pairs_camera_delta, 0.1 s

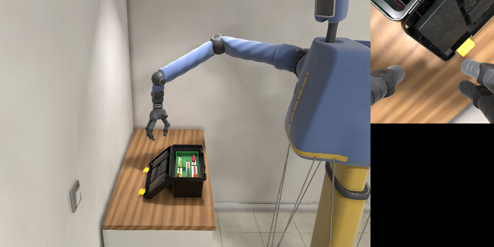R -167 72 2005, -1 95 32, -76 20 -61, 73, tips 0 -49 177, 15 47 178, -15 48 178. Base. Camera 1061, 1 -92 -39

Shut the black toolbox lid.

position x=+0 y=+26 z=+13 rotation rx=-8.5 ry=-0.5 rz=+0.5 grip=+1 thumb thumb_x=+0 thumb_y=+0 thumb_z=+0 index index_x=+0 index_y=+0 index_z=+0 middle middle_x=+0 middle_y=+0 middle_z=+0 | base forward=+0 left=+0 turn_left=+0.0
